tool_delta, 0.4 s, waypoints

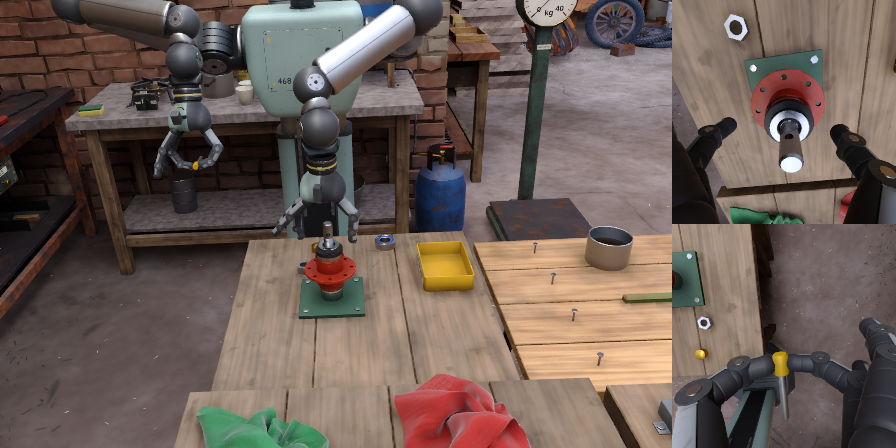R -339 503 1223, 1 96 -28, -100 1 0, 8, tips 0 -16 129, 23 78 145, 0 9 130, -23 78 145. L -51 604 1080, 0 100 1, 98 0 -21, 93, tips 0 56 145, 23 -103 129, 0 -55 147, -23 -102 130. Base. Camera 1544, -2 47 88, 100 5 0

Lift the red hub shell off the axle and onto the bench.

R500500500500500500492t500509496i500501500m500485491r500501500 L493506523500500501501t500500500i500500501m500500500r500500500 B500500500
